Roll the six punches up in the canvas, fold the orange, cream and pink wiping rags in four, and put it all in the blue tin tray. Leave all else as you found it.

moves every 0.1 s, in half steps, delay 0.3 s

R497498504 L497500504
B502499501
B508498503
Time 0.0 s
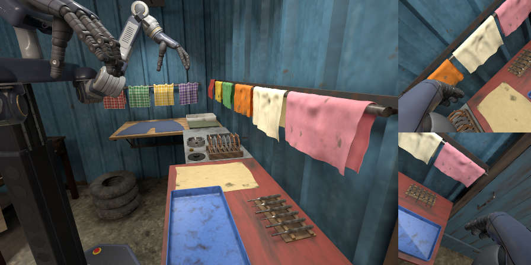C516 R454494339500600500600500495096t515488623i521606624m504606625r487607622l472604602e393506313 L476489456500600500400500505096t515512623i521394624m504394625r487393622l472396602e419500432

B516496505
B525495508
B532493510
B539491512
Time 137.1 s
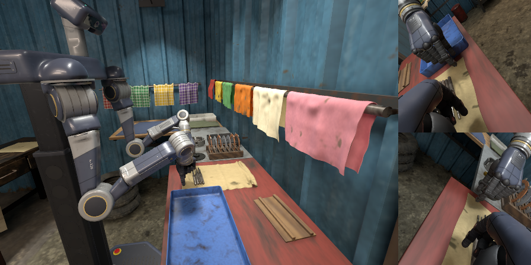C516 R481603429500600504498496600023t514520624i515573625m506543574r490540566l478539560e424585371 L479603476501600497484503599021t515479625i515428626m506457574r490460566l479461560e414586483

R496518499 L496516499
R496522499 L496522499
R498524498 L496524501
R498522500 L498522502
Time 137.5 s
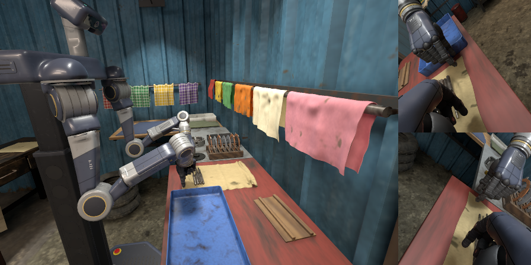C516 R481605429500600504498496600023t514520624i515573625m506543574r490540566l478539560e423585372 L479606475501600497484503599022t515479625i515428626m506457574r490460566l479461560e413586483

R498520500 L500520500
R498514500 L498514500
R498508500 L498508500
Rt501500500
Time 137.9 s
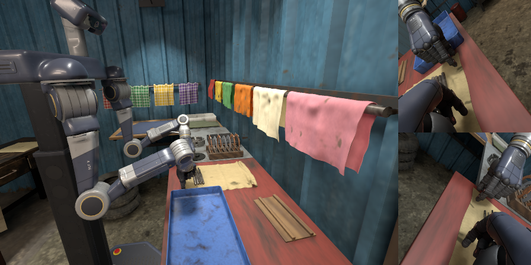C516 R481611429500600504498496600023t514520624i515573625m506543574r490540566l478539560e419586374 L479611476501600497484503599022t515479625i515428626m506457574r490460566l479461560e410587484

Lt501500500
hold
L498506500498500502500
Rt501502501i500497500 Lt501498500i500502500
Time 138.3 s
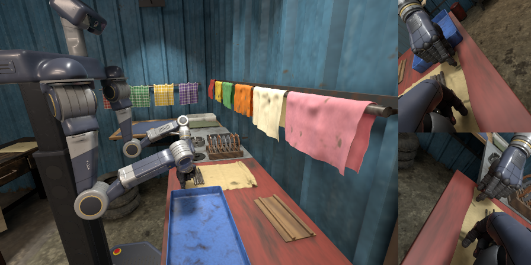C516 R481611429500600503498497600023t514521624i515574625m506543574r490540566l478539560e419586374 L479611475501600497484503599022t514479625i515428626m506457574r490460566l479461560e410587484

R498506502t501507500i501492499m500500499l501500499 Li500501500
R497506504t500502500i500498500m500500501l501500500 L498506498t501495500i500503500
Rt500505499i500496499m500500501 Lt501491498i501508498r500500499l500500499
R497506505t501515497i501487497m500500498r500500498l500500498 L499506496t502481495i502518495m500500497r500500497l500500497
R499506506t501504501i500497501m500501500r500500501l500500501 Lt503471491i504526491
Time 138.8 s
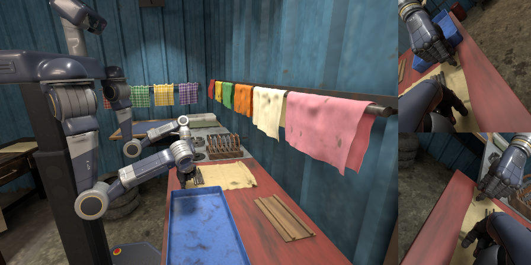C516 R481611429500600503498497600021t515521624i515571625m506543574r490540566l479539559e419586374 L479611475501600497484503599022t515480624i515429626m506457574r490460566l479461560e410587484

R499506506i499500501r500500501l500500501 L497504495t503475491i504523491m500500497r500500497l501500497
R497504505t500497501i499503501m500500501r500500501l500500501 Lt502481493i503517493m500500497r500500497l501499497
Rt501513497i502486496m500500499r500500498l500500498 L498498498t502481492i502518491m500500497r500500497
R497506504t503526490i505473489m500500497r500500497 L500498498t502483493i502516492m500500497r500500497l500500498
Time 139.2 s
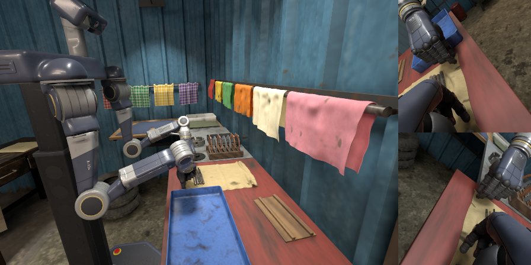C516 R481612430500600503498497600007t515531623i516561624m506543573r490540565l479539558e419586374 L479612475501600497484503599000t516463620i517446621m506457572r490460564l479461557e410587484

R497506505t504531487i506470486m500500497r500500497l501500497 L501500496t503481492i503517491m500500497r500500497l500500498
Rt503523490i504480490m500500497r500500497l501501497 L499500496i504518491m500500497l500500498
R497498504t503521490m500500497r500500497 Lt504482493i503517492m500500497r500499497l500499498
Rt503522490i504481490m500500497r500500497l500500498 Lt504487495i502514494m500500497
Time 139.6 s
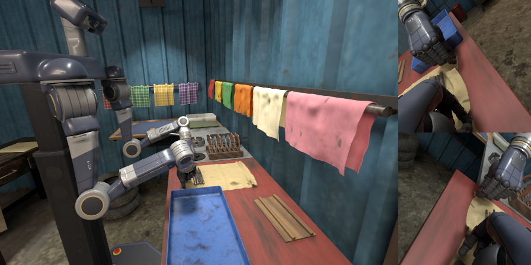C516 R481612430500600503498497600000t516540621i517552621m506544573r490540564l479539558e419586374 L479612474501600496484504599000t515457620i517450620m506457568r490460560l479460554e410587484

Rt503519492i504483492m500500497r500500497l500500498 Lt503492498i501509497l500499499
Rt502513495i502488495m500500497l500500498 Lt503496500i500505499m500499498r499499499l500499499
Rt501508498i501492498m500500497r500501497l500501498 L498500500t502499501i498502500
Rt501504499i501496499m500500497l500501498 Lt502500501i499501500r499498499
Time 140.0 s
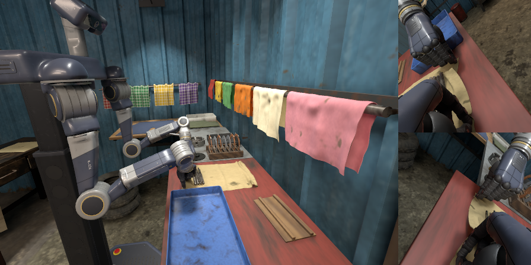C516 R481612431500600504498496600000t515542621i517551622m507544568r490540560l479540555e419586374 L479612473501600496484504599000t514457621i520449622m506456564r490459557l479459552e410587484

Rt500502500i500498500m500500497l500501498 Lt502501501i499500501m500500501r500499500
Rt501500500i500499500m500501498r499501499 Lt502502501i500499501m500500503r500500502l500500502
Rt501499501i500500501m500501500r499502500l500501500 Lt502503501i500499501m500500504r500501503l501501503
Rt501498501i500501500m500500502r500501501l500500501 Lm500500504r500501504l501501503
